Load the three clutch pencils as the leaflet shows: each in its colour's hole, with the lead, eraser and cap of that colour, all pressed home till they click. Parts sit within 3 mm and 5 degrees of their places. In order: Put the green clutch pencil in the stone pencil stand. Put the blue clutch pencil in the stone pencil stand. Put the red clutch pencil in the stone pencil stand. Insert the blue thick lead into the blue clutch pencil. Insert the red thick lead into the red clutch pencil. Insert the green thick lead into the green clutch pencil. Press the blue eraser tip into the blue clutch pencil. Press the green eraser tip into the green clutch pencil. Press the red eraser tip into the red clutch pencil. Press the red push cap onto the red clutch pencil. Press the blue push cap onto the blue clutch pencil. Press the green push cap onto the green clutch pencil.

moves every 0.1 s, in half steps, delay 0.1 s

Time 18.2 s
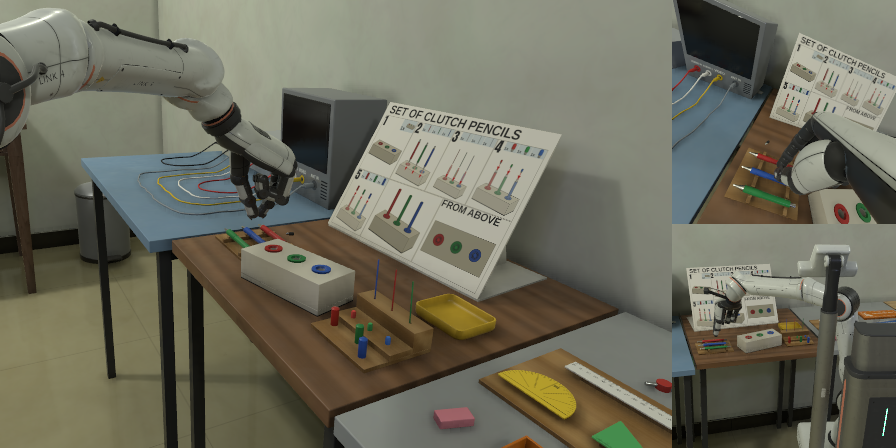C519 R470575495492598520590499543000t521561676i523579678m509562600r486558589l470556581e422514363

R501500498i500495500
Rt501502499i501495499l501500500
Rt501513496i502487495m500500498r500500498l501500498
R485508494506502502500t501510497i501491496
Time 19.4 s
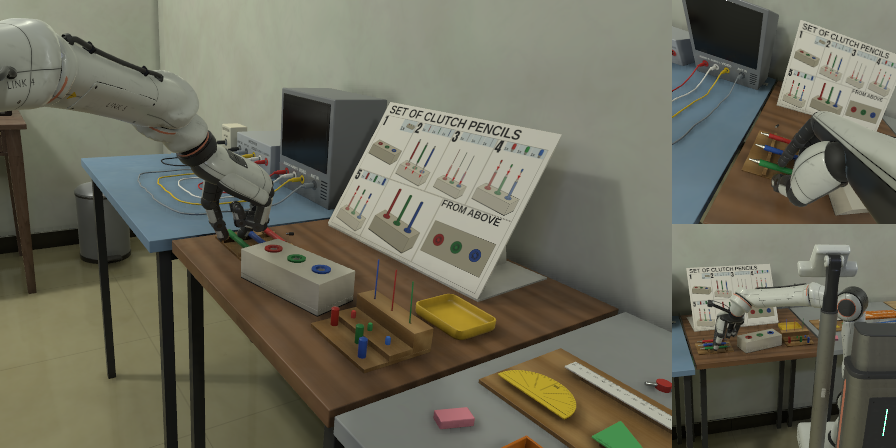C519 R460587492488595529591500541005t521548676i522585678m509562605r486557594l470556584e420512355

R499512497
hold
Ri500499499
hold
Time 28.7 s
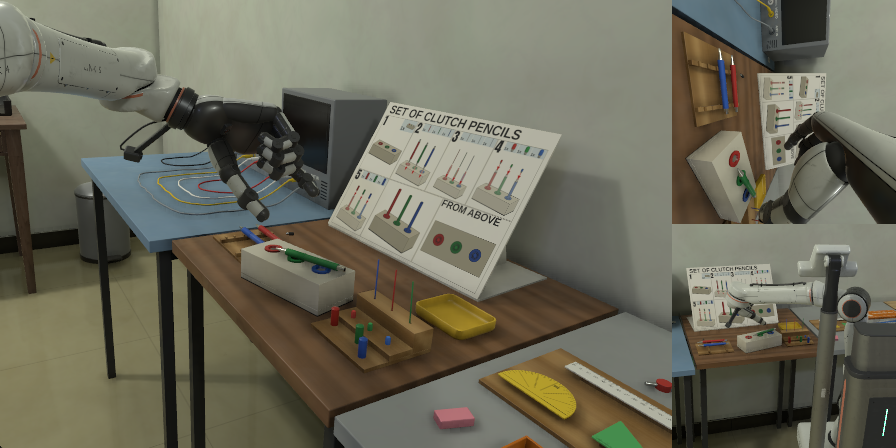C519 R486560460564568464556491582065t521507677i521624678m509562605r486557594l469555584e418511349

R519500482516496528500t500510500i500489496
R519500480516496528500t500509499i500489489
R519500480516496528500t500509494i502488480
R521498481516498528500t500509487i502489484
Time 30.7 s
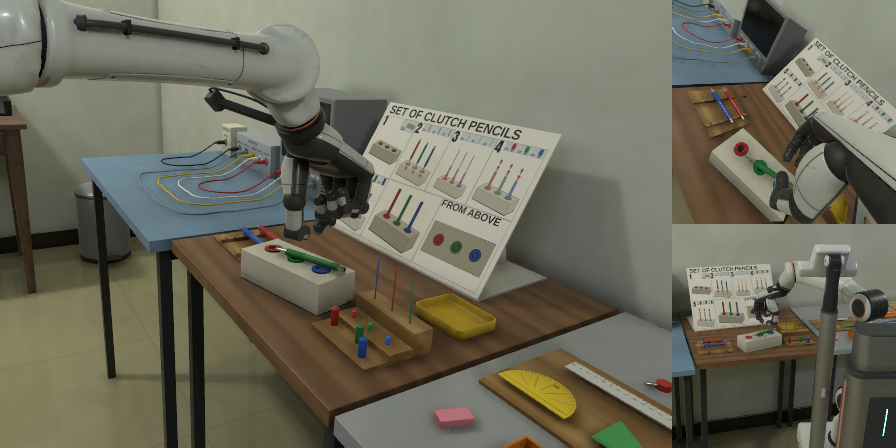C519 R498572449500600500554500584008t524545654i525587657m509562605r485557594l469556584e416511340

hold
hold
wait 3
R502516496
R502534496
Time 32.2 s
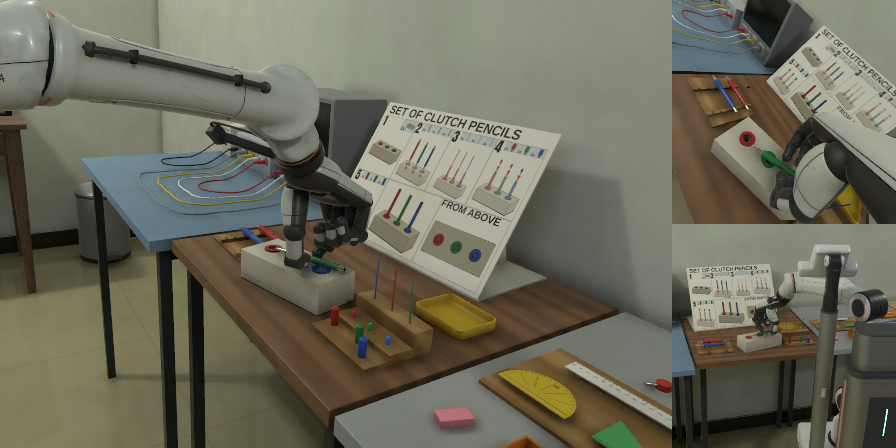C519 R498583448500600500554500584008t524546655i526587657m509562605r486557594l469556584e416511340

Ri499500500
hold
Rt500503500i500496500
Rt500505500i501494500
hold
Rt500503500i501494499
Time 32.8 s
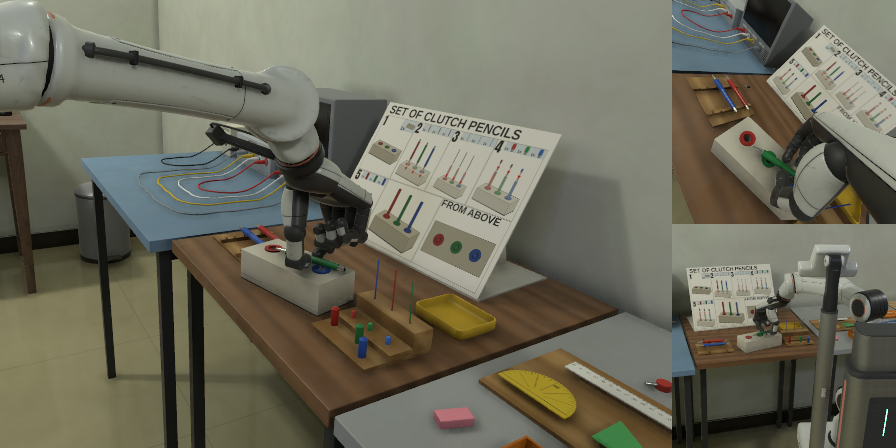C519 R498583448500600500554500584002t524550655i526583657m509562605r486557594l469556584e416511340

Rt500503500i500494500
Rt500503500i500494500
Rt500500499i500499499
Rt501503497i501497496m500500497r500501497l501500497
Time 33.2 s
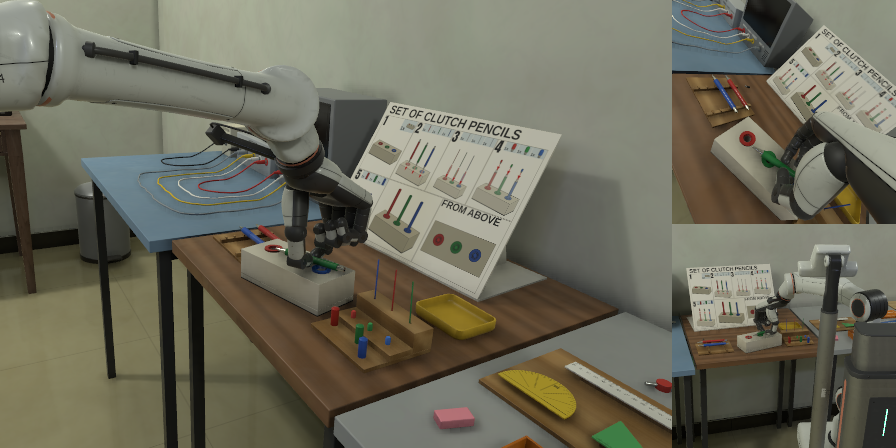C519 R498583448500600500554500584000t524551655i526579658m509562605r486557594l469556584e416511340

Rt501505496i501494495m500500495r500500496l501501496
Ri501495497r500500496
Rt501506498i501495498m500500495r499500496l501501496
Rm500500496r499500496
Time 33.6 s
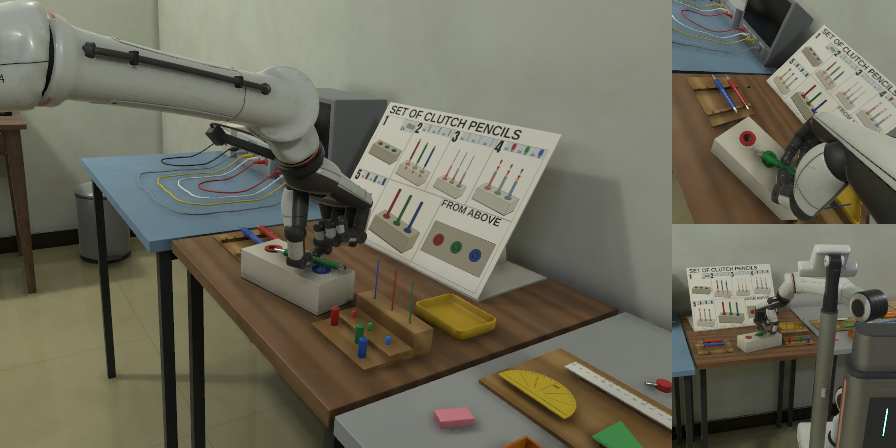C519 R498583448500600500554500584000t524552654i526578655m509562601r486557590l470556581e416511340

Rm500500496r500501496l500501497
Ri501494498m500500496r500501496l500501497
Rm500500496r500501496l500501497
Rm500500496r500501496l500501497
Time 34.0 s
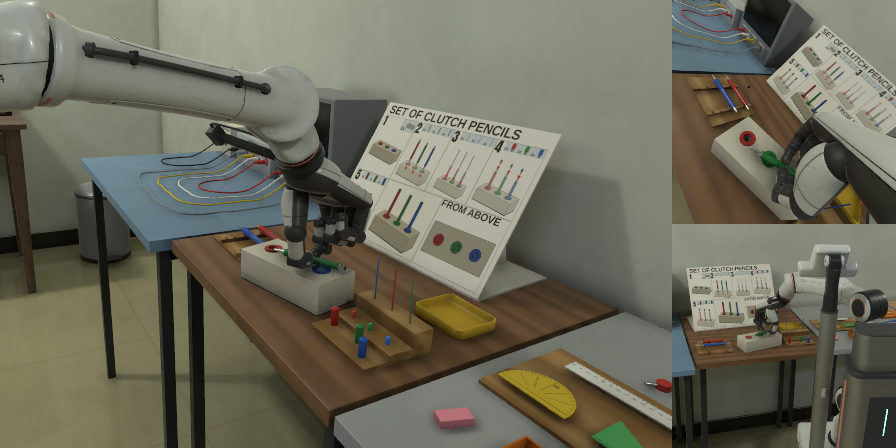C519 R498583448500600500554500584000t525552654i526578656m509562594r486558584l470558576e416511340

R497488501t501506497m500501496l500501497
R496476505r499502498
R484472517502506501500
R468478534503512499500
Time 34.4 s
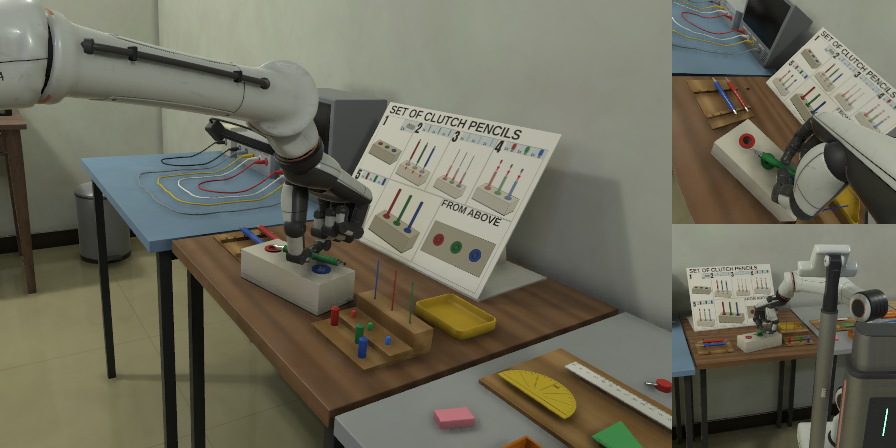C519 R497580449500600500554500584000t525552654i526578656m509563590r486560581l469559573e416511340

R452480553504516495500m500501499r500502499
R442482567505520493500
R438490571507522494500
R434496574507522494500
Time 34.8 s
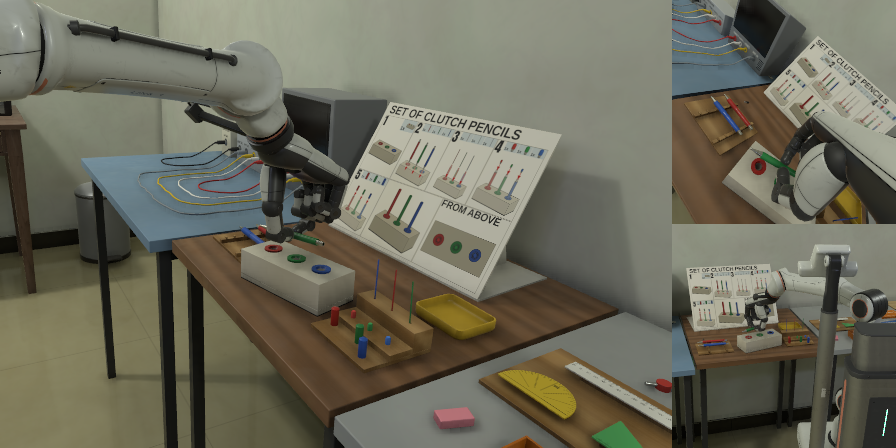C519 R487576462503600504565495576000t525552654i526578656m509564589r486561580l469559572e417511342

R435500572507522494500
R434502574507522494500
R437512573507522494500
R441520568507520494500
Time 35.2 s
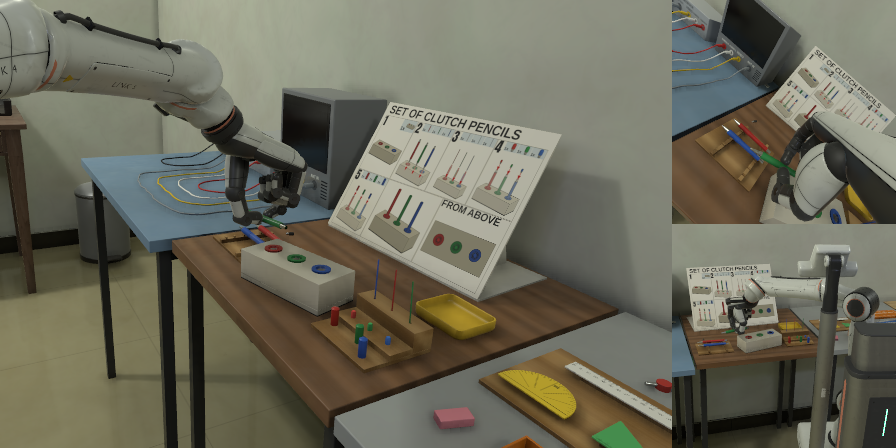C519 R474576477508599507575490565000t525552654i526578656m509564589r486561580l469559572e419511348

R450528557505518493500
R462530545504516495500
R476526527503508497500
R488522512
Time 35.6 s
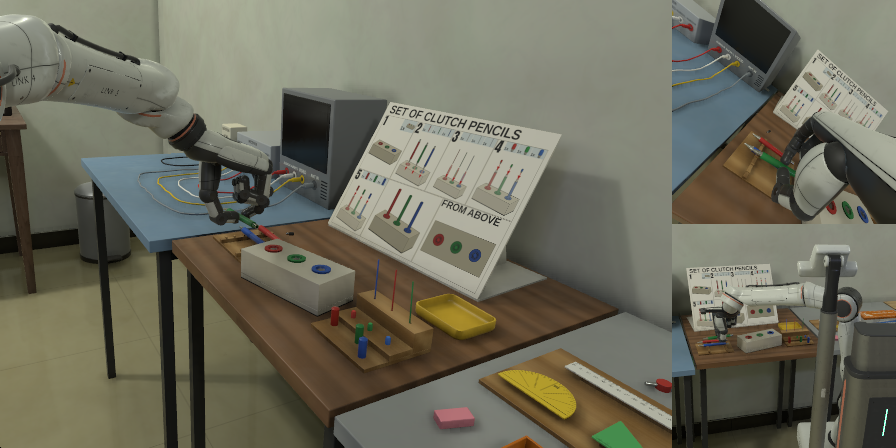C519 R463583491514599509584484552000t525552654i526578656m509564589r486561580l469559572e419514362

R497518503500500500500
R498518499
R499512497
R501504498502500501500
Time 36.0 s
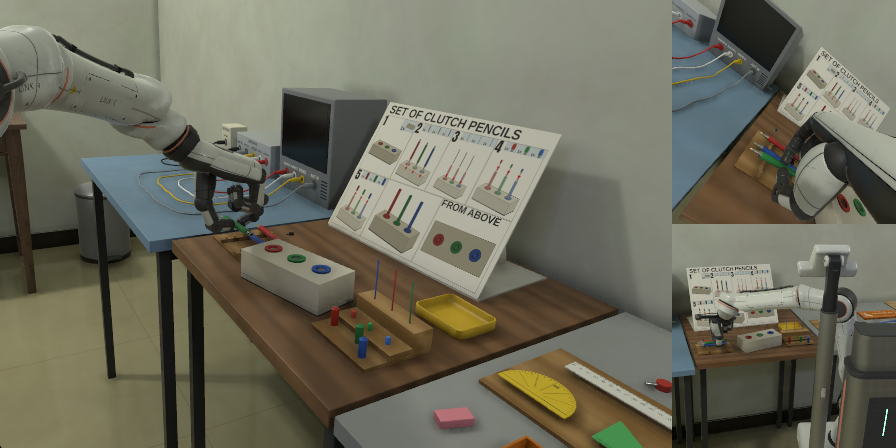C519 R462587493514599509584483552000t525552654i526578656m509564589r486561580l469559572e419514363

hold
hold
hold
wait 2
R499510497501508498500
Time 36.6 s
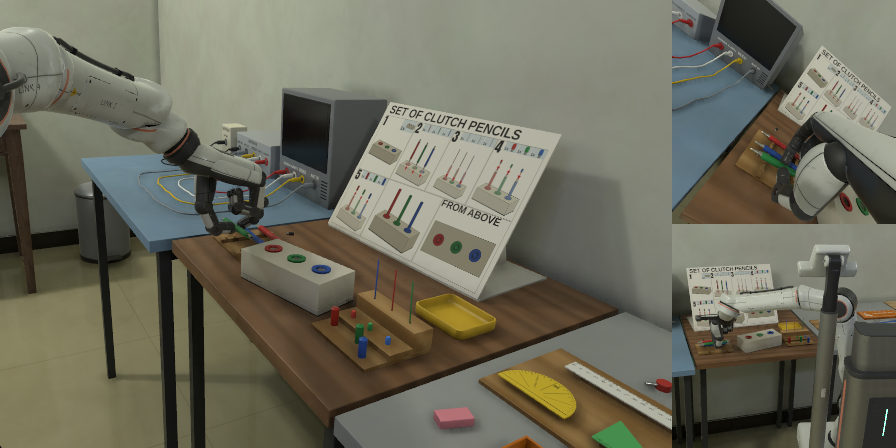C519 R462587493514599509584483552000t525552654i526578656m509564589r486561580l469559572e419514363

R499520497502514496500
R499520497502510496500
R499514497
R499512497
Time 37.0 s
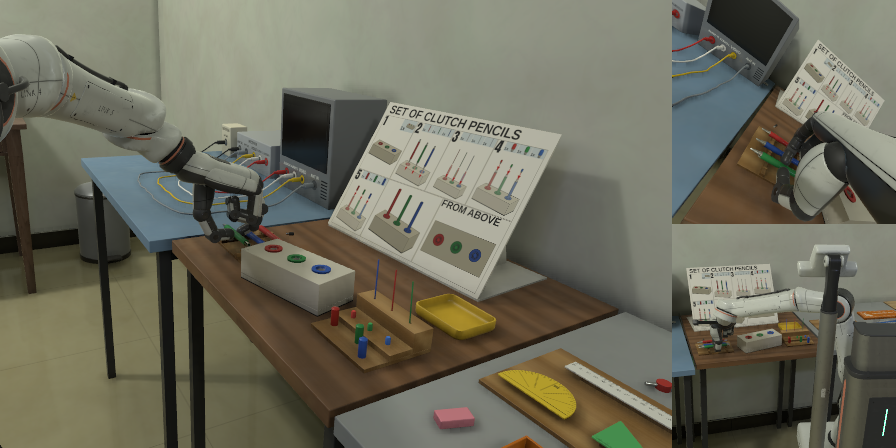C519 R462591492516598509587481546000t525552654i526578656m509564589r486561580l469559572e418514365

R501512498
hold
hold
hold
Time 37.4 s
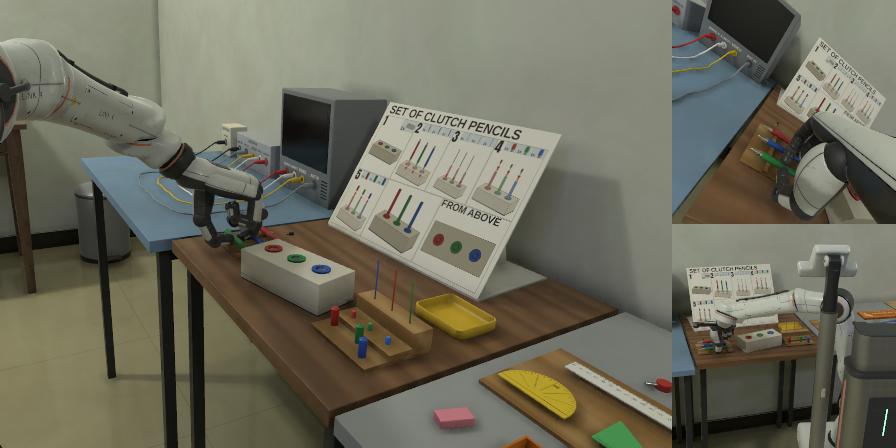C519 R462593492517598509587481546000t525552654i526578656m509564589r486561580l469559572e418514366

Rt500504498i500496498
Rt500501500i500499500
Rt500499500i500501500
Rt500499500i500502500
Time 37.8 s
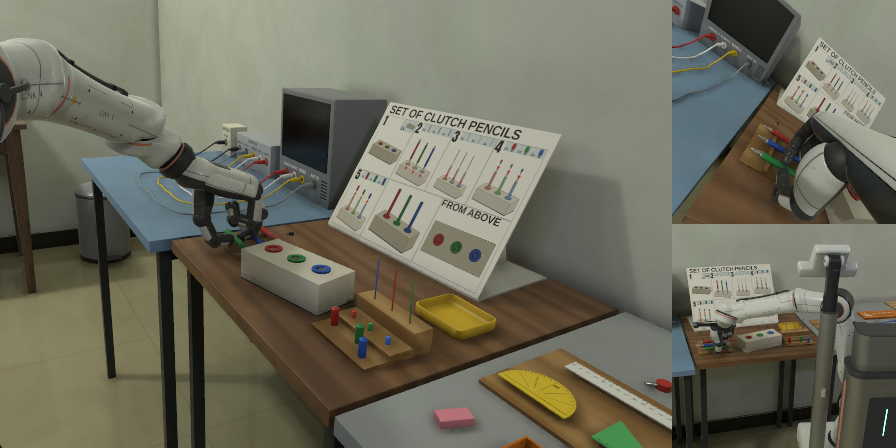C519 R462593492516598509587481546000t524551655i526578657m509564589r486561580l469559572e418514366

Rt500498499i500502499
Rt500498500i500502500
Rt500495500i499506500m500499504r500499502l500499502
Rt500497500m500499508r500500505l501496504
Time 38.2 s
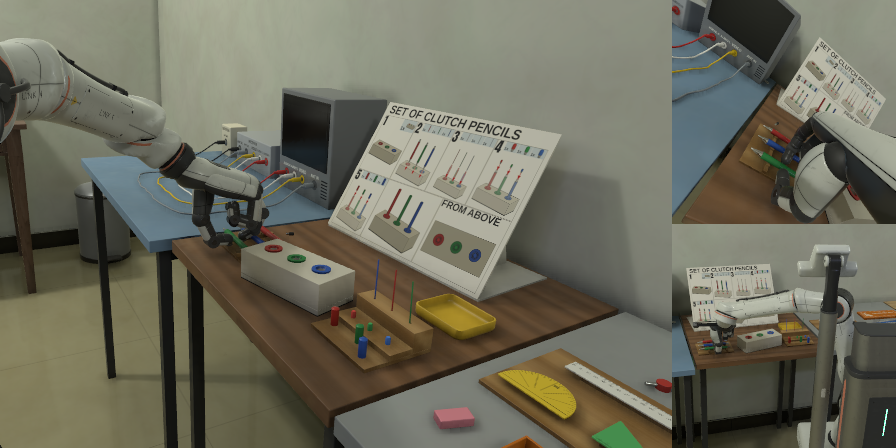C519 R462593492516598509587481546004t524548654i526582656m509564590r486561580l469559573e418514366

Rt500499500m500499508r500499506l501498507
Rm500500509r500499504l501499504
R501494498i500501500m500502505r500496506l500500502
R501476498m500500503r500497505l500500502
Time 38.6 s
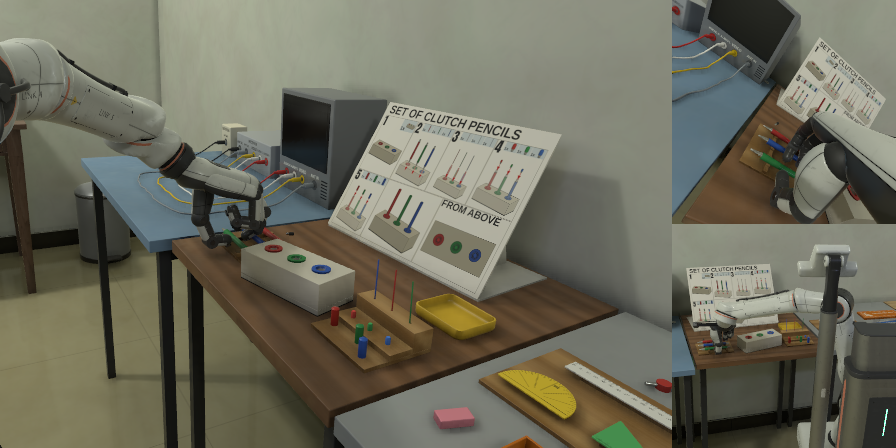C519 R462593492517598509587481546007t524547654i525586656m509563600r486560587l469556579e418514366

R500460494m500500503r500498505
R502460484r500500503l501500502
R506470476m500500502r500500503l501500502
R504480480m500499502l501500502
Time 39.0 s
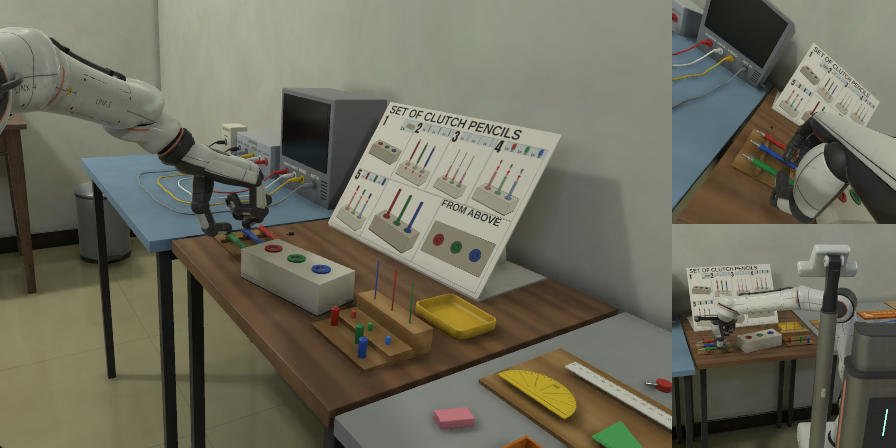C519 R462586490517598509587481546007t524547654i525587657m509563604r486557593l469556581e418514363

R504486486l500500503
hold
hold
hold
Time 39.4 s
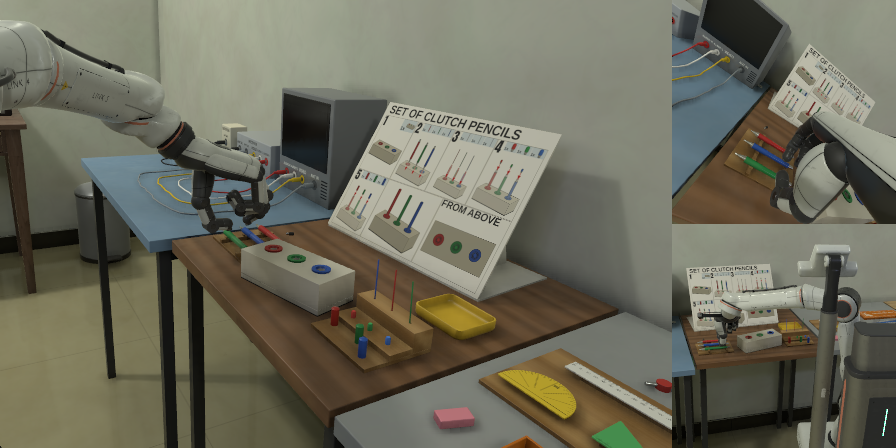C519 R463584488517598509587481546007t524547654i525587657m509562605r486557594l469556584e418513360

hold
Rt500500501i499500501
Rt501493508i498509510
Rt500476520i496530521
Rt499458521i495549518
Rt500454511i500542507
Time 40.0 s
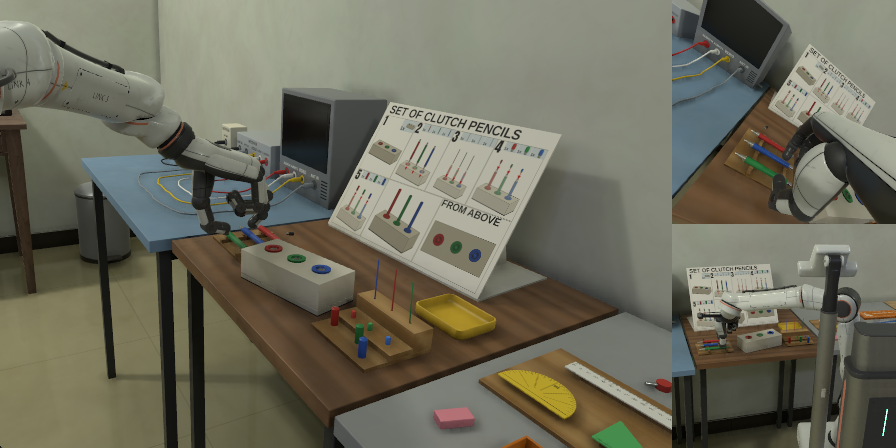C519 R463584488517598509587481546037t524529671i521611676m509562605r486557594l469556584e418513360

Rt498466501
Ri502510497
Rt498492498i500507498
hold
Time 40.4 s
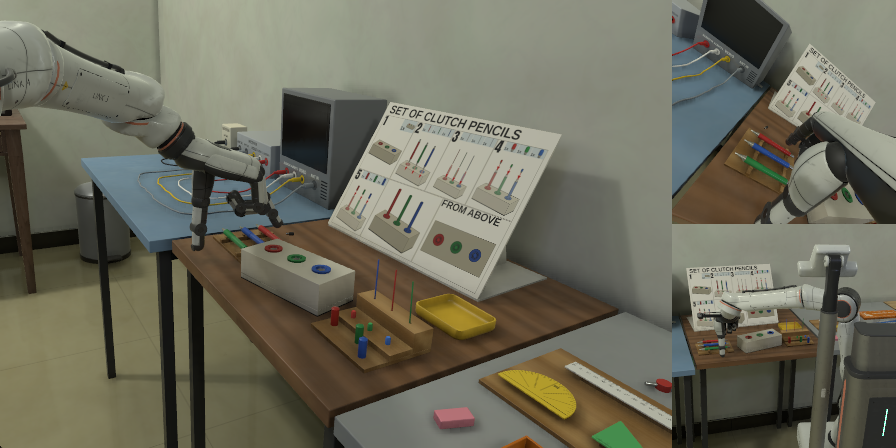C519 R463584488517598509587481546093t522488676i522642678m509562605r486557594l469556584e418513360

Rt499504501i499499501
R502492496503500503500t500511501i500490501
R502486496506502507500t500512501i500488501
R502482496505502509500t500511500i500489500
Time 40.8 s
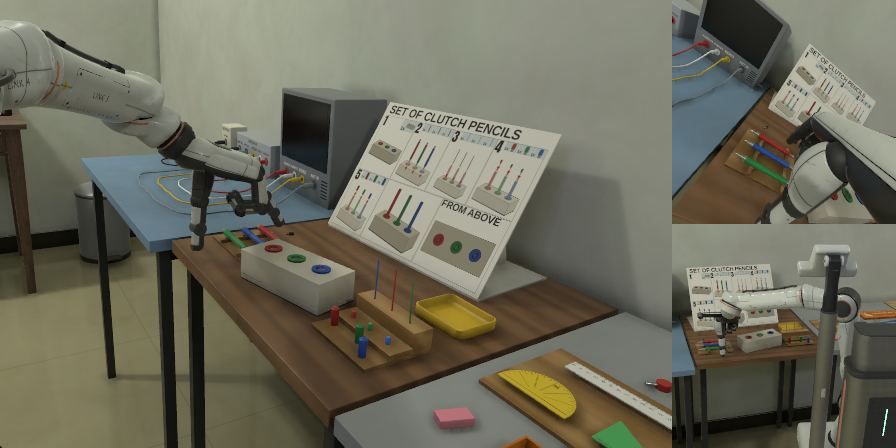C519 R463584488516598510587482545090t522491677i521642678m509562605r486557594l469556584e418513360

R502482496505500509500t500511500i500489500
R504480495507500509500t500511500i500488500
R505478493508502512500t500511500i500489500
R502478494507502514500t500510500i500488500
